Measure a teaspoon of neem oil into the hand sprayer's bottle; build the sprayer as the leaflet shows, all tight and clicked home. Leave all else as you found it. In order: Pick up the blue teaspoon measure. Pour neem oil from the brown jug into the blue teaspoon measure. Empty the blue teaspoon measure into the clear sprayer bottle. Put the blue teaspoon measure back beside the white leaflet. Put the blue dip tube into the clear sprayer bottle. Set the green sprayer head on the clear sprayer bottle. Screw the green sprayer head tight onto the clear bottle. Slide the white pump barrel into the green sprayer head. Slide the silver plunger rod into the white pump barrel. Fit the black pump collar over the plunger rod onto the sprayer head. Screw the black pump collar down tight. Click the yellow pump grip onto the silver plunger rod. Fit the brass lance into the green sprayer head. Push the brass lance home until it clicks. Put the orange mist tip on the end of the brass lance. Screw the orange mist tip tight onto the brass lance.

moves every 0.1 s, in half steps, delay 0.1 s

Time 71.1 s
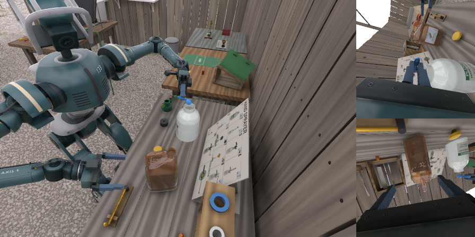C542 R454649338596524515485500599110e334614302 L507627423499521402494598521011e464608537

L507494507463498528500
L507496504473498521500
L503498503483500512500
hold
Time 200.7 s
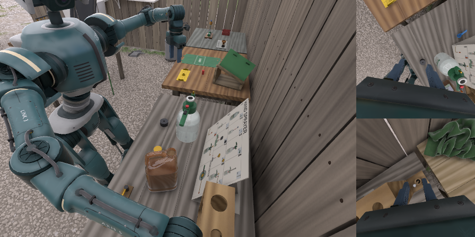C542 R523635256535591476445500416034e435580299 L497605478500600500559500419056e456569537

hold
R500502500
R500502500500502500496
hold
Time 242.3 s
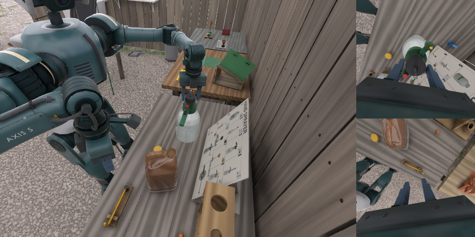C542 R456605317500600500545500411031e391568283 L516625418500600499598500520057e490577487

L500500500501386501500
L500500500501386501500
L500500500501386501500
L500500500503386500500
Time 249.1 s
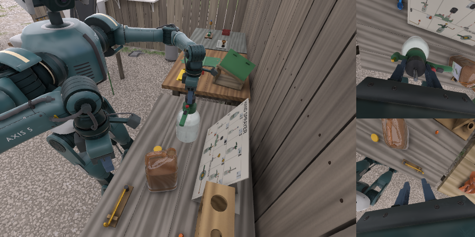C542 R456605317500600500545500411031e391568283 L517626418500600500471500404047e490577487

L499506499499598501500
L499506499499578501500
L499506499499542501500
hold
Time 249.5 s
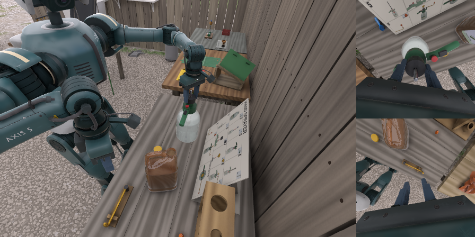C542 R456605317500600500545500411031e391568283 L517626418500600500418500443047e490577487

hold
hold
L500500500500500500500
hold
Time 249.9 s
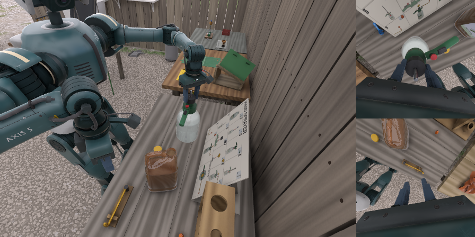C542 R456605317500600500545500411031e391568283 L516626418500600500415500447047e490577487

L500502500499500501510
hold
L500500500
hold
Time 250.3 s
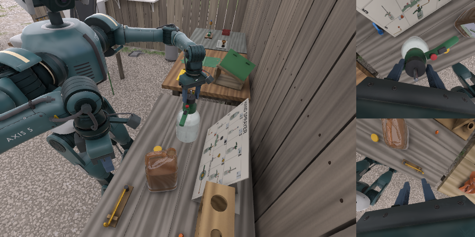C542 R456605317500600500545500411031e391568283 L516626418500600500415500448056e490577487

L500500500500492500500
L500500500500454500500
L500500500500412500500
L500500500501390501500
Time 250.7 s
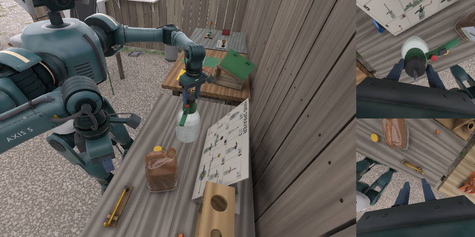C542 R456605317500600500545500411031e391568283 L516626418500600500422499437057e490577487

L500500500501386501500
L500500500501386501500
L500500500501386501500
L500500500501388501500
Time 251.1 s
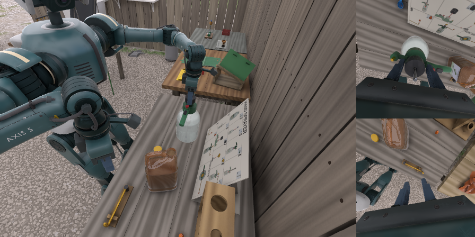C542 R456605317500600500545500411031e391568283 L516626418500600500492500400057e490578487

L500500500500386500500
L500500500500384500500
L500500500501386501500
L500500500501386501500
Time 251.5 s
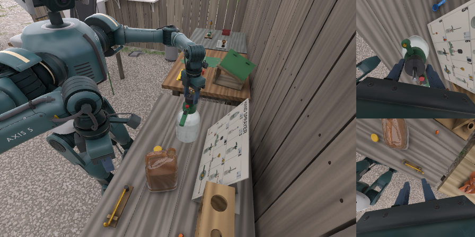C542 R456605317500600500545500411031e391568283 L516626418500600499567500426057e490579487

L499500499501386501500
L499500499501386501500
L500500500501386501500
L500502500501388501500
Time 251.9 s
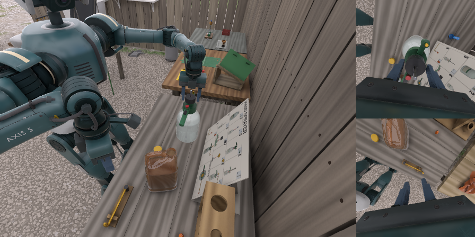C542 R456605317500600500545500411031e391568283 L516626418499600500600501500057e490579487

L500502500503386500500
L500500500503386500500
L500498500500386500500
L500500500500384500500
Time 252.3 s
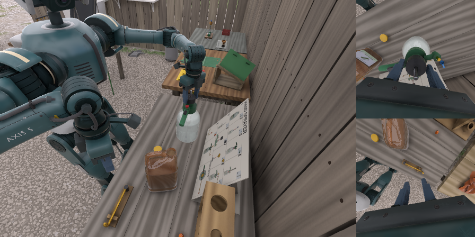C542 R456605317500600500545500411031e391568283 L516626418499600500576500565057e490580487

L500500500500386500500
L500500500501386501500
L500500500501386501500
L500500500501384501500
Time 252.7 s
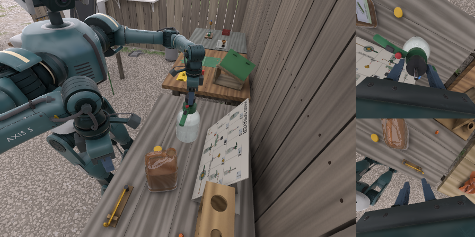C542 R456605317500600500545500411031e391568283 L516626418500600500494500600057e490581487

L500500500501386501500
L500500500501386501500
L500500500501386501500
L500500500501388501500
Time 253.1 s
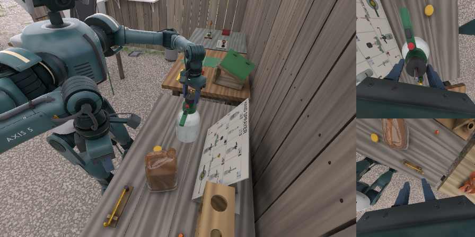C542 R456605317500600500545500411031e391568283 L516626418500600500422500562057e490582487

L500500500501396501500
L500500500500432500500
hold
L500500500500496500500
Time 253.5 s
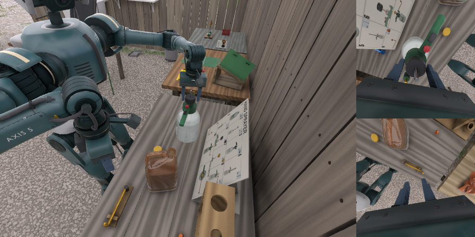C542 R456605317500600500545500411031e391568283 L516626418500600500400500498057e490583486

hold
L500500500500500500460
L500500500500500500460
L500500500500500500460
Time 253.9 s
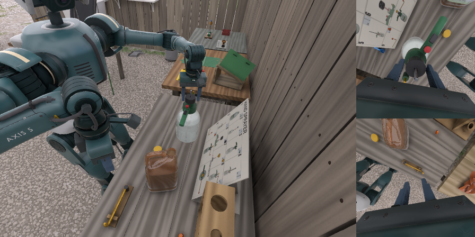C542 R456605317500600500545500411031e391568283 L516626418500600500400500496053e490583486

L500500500500500500460
L501500499500500500490
L501500499500500500490
L500500500500500500490
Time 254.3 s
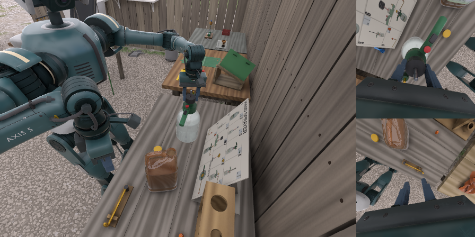C542 R456605317500600500545500411031e391568283 L516626418500600500400500496046e490583486

hold
hold
hold
hold
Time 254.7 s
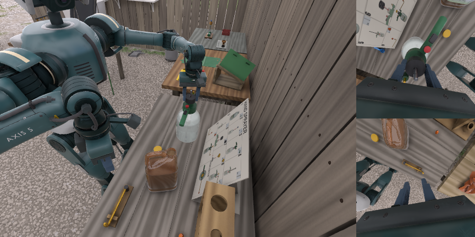C542 R456605317500600500545500411031e391568283 L516626418500600500400500496046e490583486

hold
L501502499500510500500
L500504500500544500500
L500506500500578500500
